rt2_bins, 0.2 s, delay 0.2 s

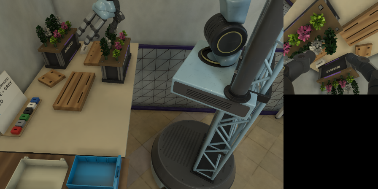R 576 124 1104, 30 -5 -95, 27 96 3, 62, tips 0 -43 176, 30 121 160, 0 42 178, -30 121 160. Base. Camera 1 778 1521, 35 -62 -70, -87 -49 0

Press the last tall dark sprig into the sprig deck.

0 100 136 142 133 144 128 122 128 128 128 128 129 127 128 128 128 128 128 128 128 128 128
